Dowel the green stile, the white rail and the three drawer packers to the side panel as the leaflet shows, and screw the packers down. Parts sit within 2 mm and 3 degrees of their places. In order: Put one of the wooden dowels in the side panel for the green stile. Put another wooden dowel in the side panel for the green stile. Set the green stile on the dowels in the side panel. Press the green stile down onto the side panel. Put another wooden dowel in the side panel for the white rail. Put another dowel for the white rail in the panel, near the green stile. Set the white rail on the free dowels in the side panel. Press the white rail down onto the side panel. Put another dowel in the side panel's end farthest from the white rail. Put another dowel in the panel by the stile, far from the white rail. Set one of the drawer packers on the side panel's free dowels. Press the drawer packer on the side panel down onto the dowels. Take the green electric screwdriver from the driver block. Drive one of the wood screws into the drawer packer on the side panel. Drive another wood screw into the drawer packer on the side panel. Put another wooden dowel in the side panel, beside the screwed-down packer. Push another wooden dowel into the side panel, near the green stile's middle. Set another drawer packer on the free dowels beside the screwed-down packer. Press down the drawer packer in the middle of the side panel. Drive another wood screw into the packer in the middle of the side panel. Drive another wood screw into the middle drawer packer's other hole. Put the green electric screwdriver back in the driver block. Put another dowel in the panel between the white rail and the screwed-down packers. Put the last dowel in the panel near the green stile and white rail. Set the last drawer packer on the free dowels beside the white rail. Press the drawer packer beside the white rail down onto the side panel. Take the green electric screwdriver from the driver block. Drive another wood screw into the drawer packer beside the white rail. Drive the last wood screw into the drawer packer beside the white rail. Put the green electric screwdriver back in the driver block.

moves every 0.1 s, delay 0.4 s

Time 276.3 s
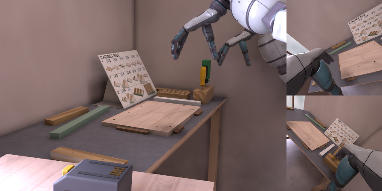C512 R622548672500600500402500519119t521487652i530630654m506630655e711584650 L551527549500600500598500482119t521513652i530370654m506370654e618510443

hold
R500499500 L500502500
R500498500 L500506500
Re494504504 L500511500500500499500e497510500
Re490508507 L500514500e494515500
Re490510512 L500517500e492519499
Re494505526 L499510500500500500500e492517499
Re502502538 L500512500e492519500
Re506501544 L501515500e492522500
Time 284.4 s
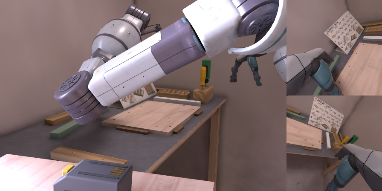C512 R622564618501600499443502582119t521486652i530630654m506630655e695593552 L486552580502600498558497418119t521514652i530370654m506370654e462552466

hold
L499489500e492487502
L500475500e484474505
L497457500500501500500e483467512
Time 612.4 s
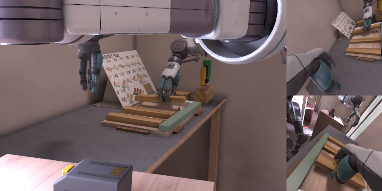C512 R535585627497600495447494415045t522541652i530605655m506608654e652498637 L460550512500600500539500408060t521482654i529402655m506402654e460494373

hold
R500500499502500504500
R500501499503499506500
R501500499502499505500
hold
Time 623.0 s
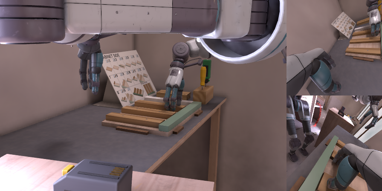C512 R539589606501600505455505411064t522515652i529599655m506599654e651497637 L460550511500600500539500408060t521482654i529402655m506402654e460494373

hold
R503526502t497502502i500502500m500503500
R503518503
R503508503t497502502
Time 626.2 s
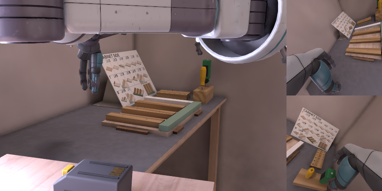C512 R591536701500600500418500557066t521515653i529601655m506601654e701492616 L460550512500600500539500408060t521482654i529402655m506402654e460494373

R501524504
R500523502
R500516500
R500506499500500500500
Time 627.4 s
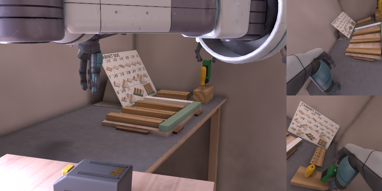C512 R592547702500600502420499559066t521515653i529601655m506601654e702493616 L460550512500600500539500408060t521482654i529402655m506402654e460494373

R500512499500500500500
hold
hold
hold
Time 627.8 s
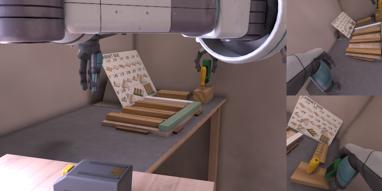C512 R592562702500600501419500559066t521515653i529601655m506601654e701494616 L460550512500600500539500408060t521482654i529402655m506402654e460494373

R500505500t500502500i500498500m500498500
R500509500t500505500i500495500m500495500
R500510500t500505500
R500506501t500505500i500495500m500495500
R500503500t500504500i500495500m500495500
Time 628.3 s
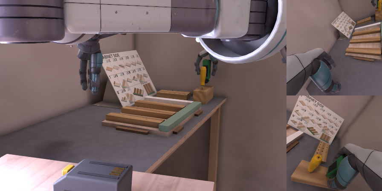C512 R592565702500600501419500559066t521515653i529601655m506601654e701495616 L460550512500600500539500408060t521482654i529402655m506402654e460494373

Rt500504500i500495500m500495500
R501500500t500504500i500495500m500495500
Rt500504500i500495500m500495500
Rt500504500i500494500m500499500
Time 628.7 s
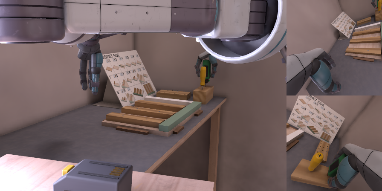C512 R592568702500600501419500559056t521520653i529596655m506596654e700495616 L460550512500600500539500408060t521482654i529402655m506402654e460494373

Rt500498500i500494500m500501500
Ri500494500
Rt500506499i500496499m500497499
Rt502522496i500489497m500492498
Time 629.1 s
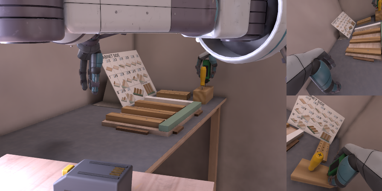C512 R592568702500600501419499559045t521524653i529589655m506591655e701495616 L460550512500600500539500408060t521482654i529402655m506402654e460494373

Rt503533492i500481494m500488497
Rt503533491i500478493m500488497
Rt503531491
R500499500t502524494i500483495m501490497
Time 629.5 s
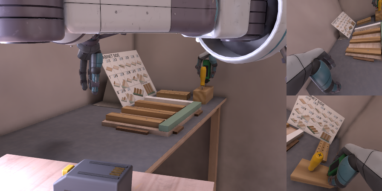C512 R592568702500600501419499559043t521524653i529585655m506591654e701495616 L460550512500600500539500408060t521482654i529402655m506402654e460494373

R500495500t501523494
R500489500
R499479500t502525494i499482495
R499469499t502529492i499480494m500489497
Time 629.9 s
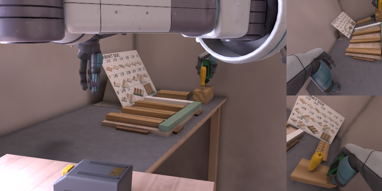C512 R592568702500600501419499559038t522529653i530584655m506589654e701495616 L460550512500600500539500408060t521482654i529402655m506402654e460494373

R499454499t502532491i500478493m500488497
R495446500t503533489i500477492m500487496
R476460505500497500500e483491513
R456484511500494499500t502533490e465490523
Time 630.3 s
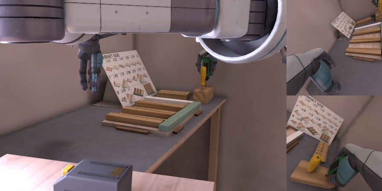C512 R592563702500600501419499559038t522528653i530584655m506589654e701495616 L460550512500600500539500408060t521482654i529402655m506402654e460494373

R442501515500492499500e451491530
R439509516501492499500
R439511516501492499500
R444511513501493500500
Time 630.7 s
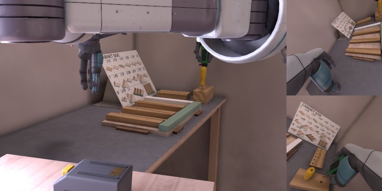C512 R586546703500600501418499557037t522529653i530584654m506588654e699493617 L460550512500600500539500408060t521482654i529402655m506402654e460494373

R460513509501495500500
R478517505
R492515502
R499510500501500501500e498500501
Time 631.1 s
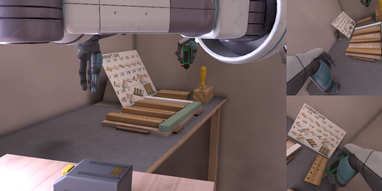C512 R561549710501600501412501547037t522529653i530584654m506588654e678490629 L460551512500600500539500408060t521482654i529402655m506402654e460494373

R501503500
hold
R500500499
hold
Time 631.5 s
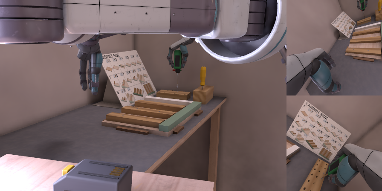C512 R552556712502600502410501544037t522528653i530584654m506588654e666492633 L460551512500600500539500408060t521482654i529402655m506402654e460494373

hold
R501502500501499499500
R500505499502499499500
R500506499502500499500
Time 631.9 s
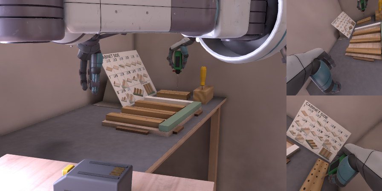C512 R552557712501600503410500544037t522528653i530584654m506588654e666492633 L460551512500600500539500408060t521482654i529402655m506402654e460494373

R500504499
R500504500
R500505500
R500507500
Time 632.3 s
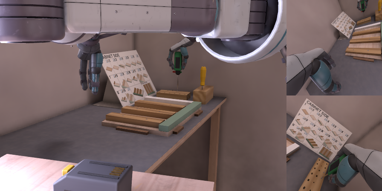C512 R552558712502600504410500544037t522528653i530584654m506588654e666492633 L460550512500600500539500408060t521482654i529402655m506402654e460494373

R500509500
hold
hold
hold
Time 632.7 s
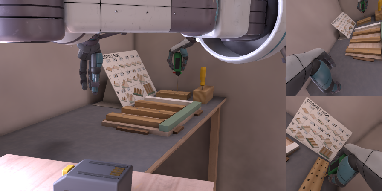C512 R552559712502600505410500544037t522528653i530584654m506588654e666492633 L460550512500600500539500408060t521482654i529402655m506402654e460494373

R501501501
R501494501
R501485501
R500475500
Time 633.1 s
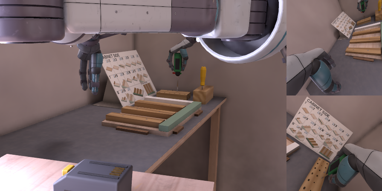C512 R552560711502600505410500544037t522528653i530584654m506588654e666493633 L460551512500600500539500408060t521482654i529402655m506402654e460494373

R500471499
R499472499e499489500
R500482499
hold
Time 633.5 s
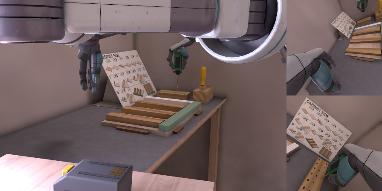C512 R552557712502600505410500544037t522528653i530584654m506588654e667492633 L460551512500600500539500408060t521482654i529402655m506402654e460494373

hold
hold
R497487495
R493478487
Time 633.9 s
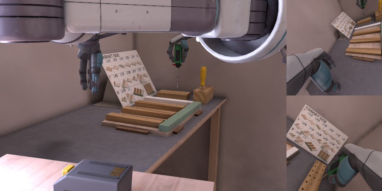C512 R552547711502600505410500544037t522528653i530584654m506588654e667489633 L460550512500600500539500408060t521482654i529402655m506402654e460494373

R483479469
R474490452
R469497442e500495500
R469499442e497495501
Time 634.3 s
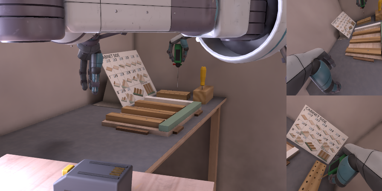C512 R552545711502600505410500544037t522528653i530584654m506588654e667488633 L460551512500600500539500408060t521482654i529402655m506402654e460494373

R469499442499500500500e493495502
R469499442e489495503
R468498442e485495504
R469500442e482496505
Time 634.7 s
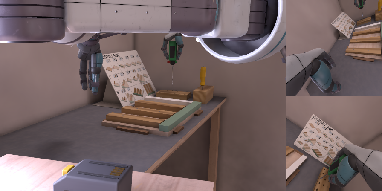C512 R541541691502600505410500544037t522528653i530584654m506588654e668487632 L460551512500600500539500408060t521482654i529402655m506402654e460494373

R469500442e480494505
R469498442e476492505
R469498442e472494506
R471502445e470497506
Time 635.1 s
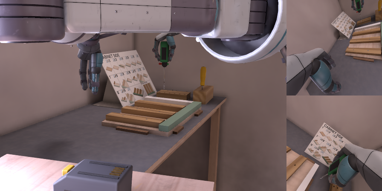C512 R528542667502600505410500544037t522528653i530584654m506588654e665485633 L460551512500600500539500408060t521482654i529402655m506402654e460494373

R477508458e474500505
R484509473e482498502
R494517486
R498510496
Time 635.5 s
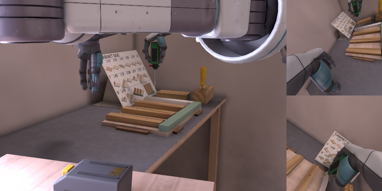C512 R515542643502600504410500544037t522528653i530584654m506588654e655482636 L460551512500600500539500408060t521482654i529402655m506402654e460494373

R501509500
hold
hold
hold
